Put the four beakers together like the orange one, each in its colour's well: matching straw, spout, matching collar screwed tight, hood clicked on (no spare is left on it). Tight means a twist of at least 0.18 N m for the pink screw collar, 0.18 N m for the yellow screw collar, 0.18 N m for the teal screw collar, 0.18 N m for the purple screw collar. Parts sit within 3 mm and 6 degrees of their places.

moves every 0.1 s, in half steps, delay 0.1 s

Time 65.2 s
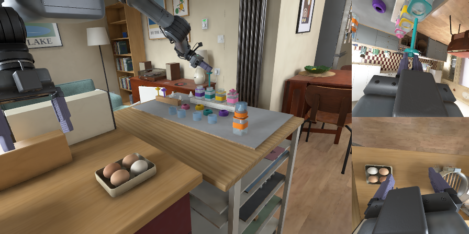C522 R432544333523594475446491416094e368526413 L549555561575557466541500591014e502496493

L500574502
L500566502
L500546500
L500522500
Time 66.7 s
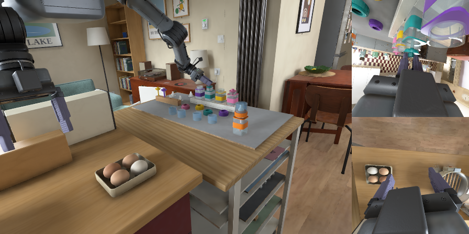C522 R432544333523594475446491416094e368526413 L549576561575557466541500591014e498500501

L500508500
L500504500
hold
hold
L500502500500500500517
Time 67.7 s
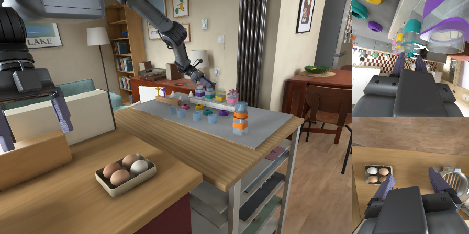C522 R432544333523594475446491416094e368526413 L549578561575557467541500591031e498501502

L496490502502500504500
L492474503503500508500
L473470512506500517504
L439478525512500527500
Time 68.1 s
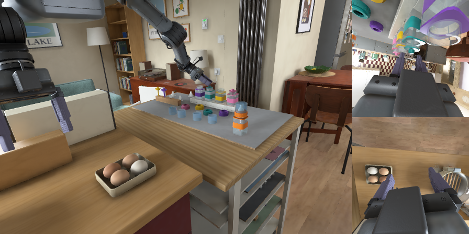C522 R432544333523594475446491416094e368526413 L547573562571563468541500591031e496502498

L410490536515500534500
L396502541515500534500
L391508544515500532500
L389510546515500532500
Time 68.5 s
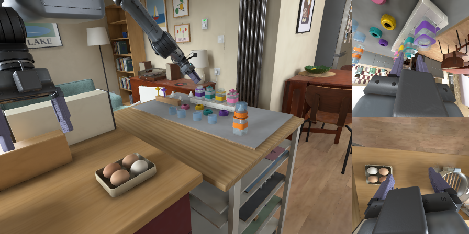C522 R432544333523594475446491416094e368526413 L525573571552582477541500591035e482513495

L389508546515500534500
L389508544513500533500
L389508544513500533500e415534526
L389506546515500534500
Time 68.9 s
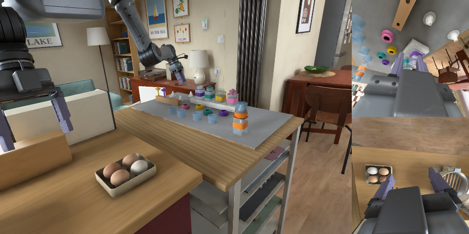C522 R432544333523594475446491416094e368526413 L500575581529595487540500591035e463523500

L389506546515500534500
L389504544515500534500
L406502538512500527500
L433502528508500519500
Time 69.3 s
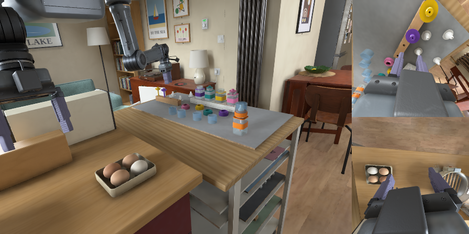C522 R432544333523594475446491416094e368526413 L476576591506600498540500591035e442527507

L462502517505500512500
hold
hold
hold
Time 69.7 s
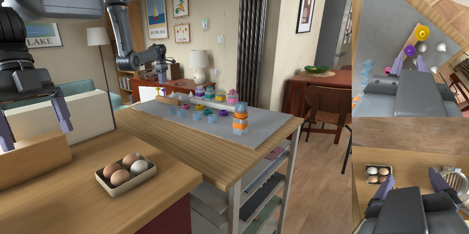C522 R432544333523594475446491416094e368526413 L472576593500600500541500591035e438527509

L500500500
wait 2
L500516500
L500532500
L498540498
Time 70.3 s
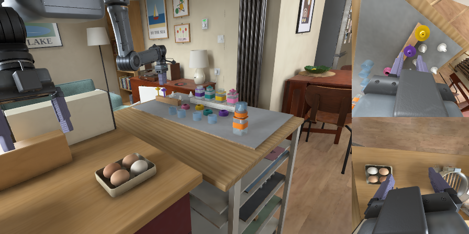C522 R432544333523594475446491416094e368526413 L472579593500600500541500591035e438527509

L500542500
L500534500
L500520500
L500508500
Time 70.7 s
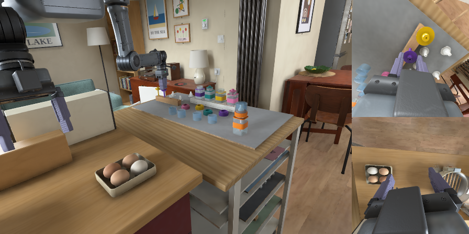C522 R432544333523594475446491416094e368526413 L472587593500600500540500591035e438527509

L500502500
hold
L500500500500500500476
hold
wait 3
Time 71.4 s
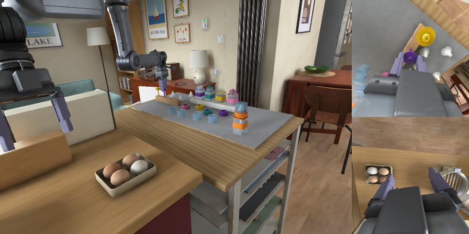C522 R432544333523594475446491416094e368526413 L472587593500600500540500591027e438527509

hold
hold
hold
L500490500
L500472500
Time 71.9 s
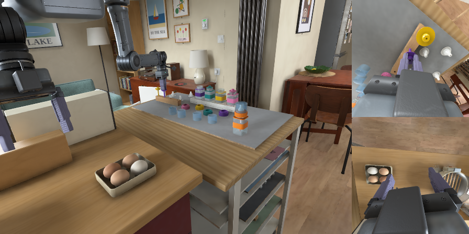C522 R432544333523594475446491416094e368526413 L472587593500600500540500591015e438527509

L502444500
L508416499
L529410493e507500507
L560424483
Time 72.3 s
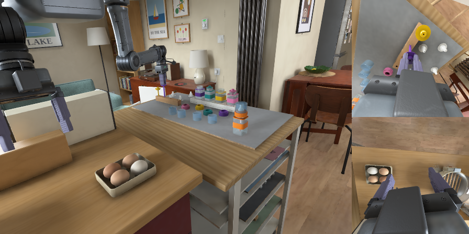C522 R432544333523594475446491416094e368526413 L473572593500600500540500591015e438527510

L587448476
L599468475
L603478473500502498500
L605482472
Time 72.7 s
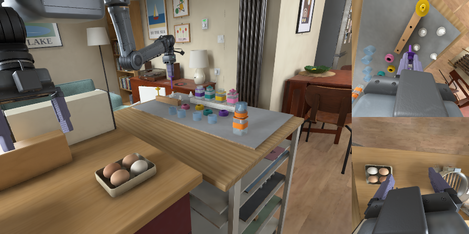C522 R432544333523594475446491416094e368526413 L492562587500600500541500591015e443526515

L605482472
L605480474
L605480474
L603480473
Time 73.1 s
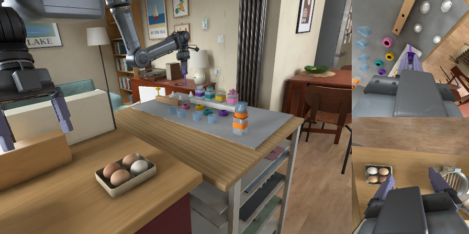C522 R432544333523594475446491416094e368526413 L515557581500600500541500591015e452524522

L586488478
L560498485
L531504491
L510502497
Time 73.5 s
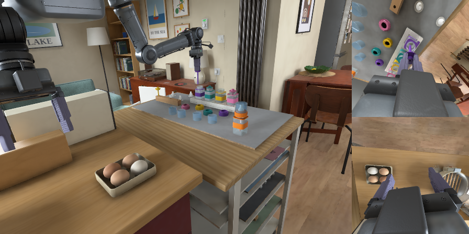C522 R432544333523594475446491416094e368526413 L532556577500600500541500591015e460521525

hold
L500500500
hold
hold
hold
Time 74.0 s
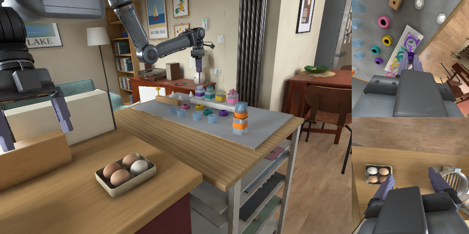C522 R432544333523594475446491416094e368526413 L533556577501600500541500591015e461521525

hold
L500522502
L502548504
L502568502
L502578500
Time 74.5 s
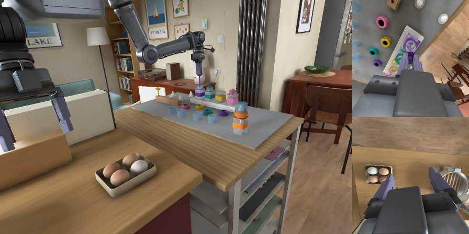C522 R432544333523594475446491416094e368526413 L533565577500600500541500591015e460521524

L500574500
L500560500
L500540500
L500524500
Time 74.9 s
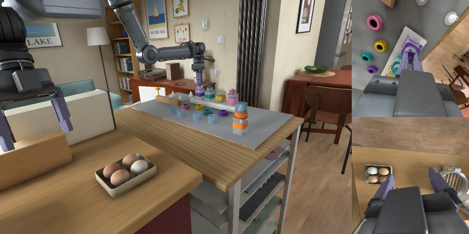C522 R432544333523594475446491416094e368526413 L533579577501600500541500591015e460522522

L500514500
L500508500
hold
hold
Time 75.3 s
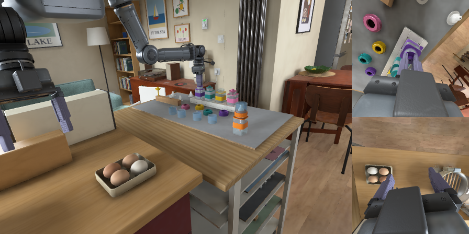C522 R432544333523594475446491416094e368526413 L533581577501600500541500591015e461522522

L500500500500500500517
hold
hold
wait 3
L498498500
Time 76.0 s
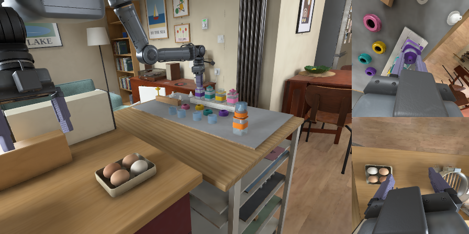C522 R432544333523594475446491416094e368526413 L533581577501600500541500591032e461522522

L496482502
L485468507500500500504
L454468518
L419480529
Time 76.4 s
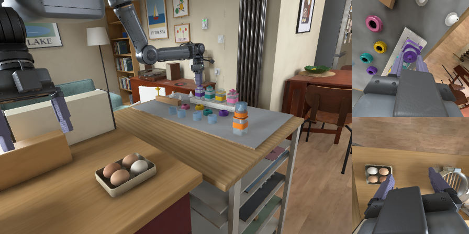C522 R432544333523594475446491416094e368526413 L530576578501600500541499591036e457523522

L400494535
L400500539
L400502539
L398502539e470508479
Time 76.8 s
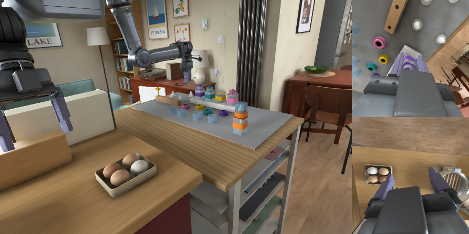C522 R432544333523594475446491416094e368526413 L509574586501600500541499591036e447525518

L396504537
L398504537
L398502539
L398502539
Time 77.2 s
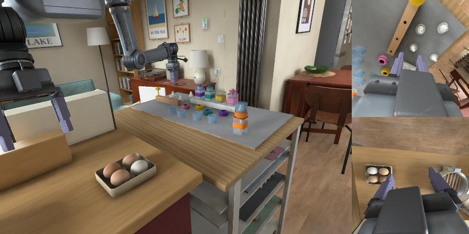C522 R432544333523594475446491416094e368526413 L486575595501600500541500591036e443526515

L400502537500498502500
L406502536
L425502527
L452502518
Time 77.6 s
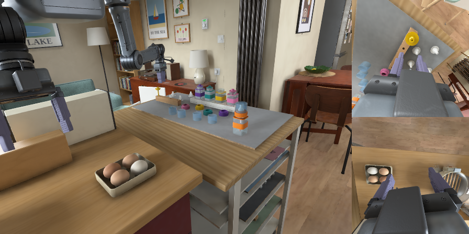C522 R432544333523594475446491416094e368526413 L465576603501600500540500591036e440526516

L479500508
L494500503
hold
hold
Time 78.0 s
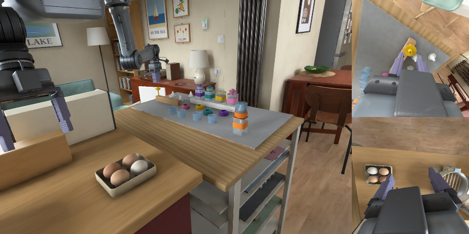C522 R432544333523594475446491416094e368526413 L460576604500600500541500591036e440526516

hold
hold
L502514500
L502532500
L500542498
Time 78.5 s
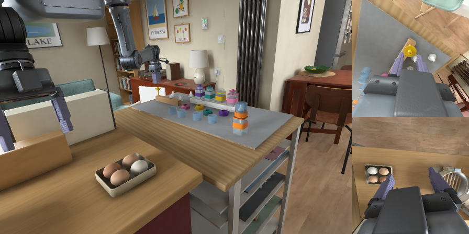C522 R432544333523594475446491416094e368526413 L460579604500600500540500591036e440526516

L500542498
L502532500
L502520502
L500508500
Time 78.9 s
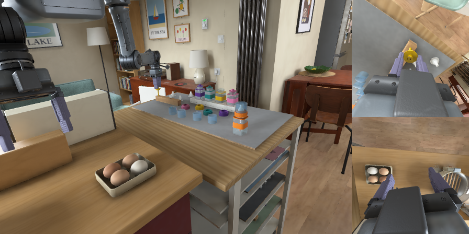C522 R432544333523594475446491416094e368526413 L460586604500600500541500591036e439526516

hold
L500500500
L500500502500500500475
hold
hold
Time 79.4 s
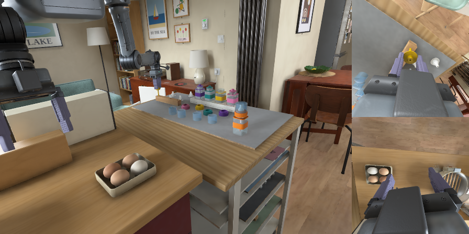C522 R432544333523594475446491416094e368526413 L460587604500600500541500591036e439526516

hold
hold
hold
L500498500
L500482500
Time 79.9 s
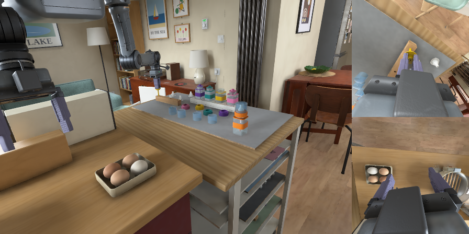C522 R432544333523594475446491416094e368526413 L460587604500600500541500591015e439526516

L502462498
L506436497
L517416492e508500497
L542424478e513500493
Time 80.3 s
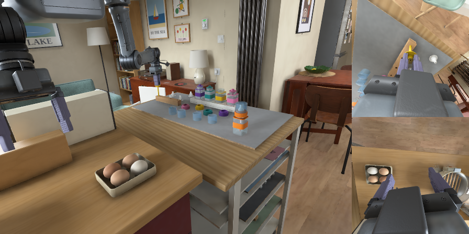C522 R432544333523594475446491416094e368526413 L461576604500600500541500591016e440526516

L566446462e511500487
L581466451
L589480450
L591486450
